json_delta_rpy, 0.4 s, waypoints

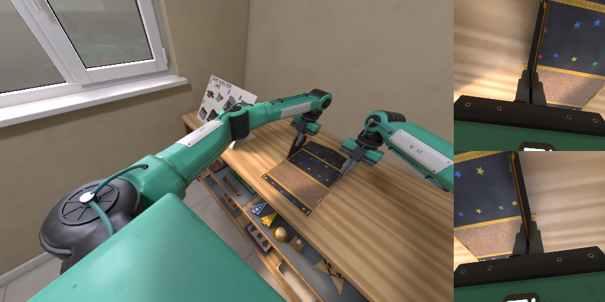R 715 -49 878, -21 4 -98, -21 -98 1, 3. L 760 164 878, -19 5 -98, -21 -98 -1, 2. Base. Camera 121 54 1343, 56 48 -68, 65 -76 0

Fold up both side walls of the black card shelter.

{"right": {"position": {"x": -25.6, "y": 6.0, "z": 6.9}, "rotation": {"roll": -2.7, "pitch": -14.7, "yaw": 0.4}, "grip": 0.05}, "left": {"position": {"x": -26.3, "y": 6.0, "z": 7.3}, "rotation": {"roll": -3.9, "pitch": -14.2, "yaw": 0.1}, "grip": 0.05}}
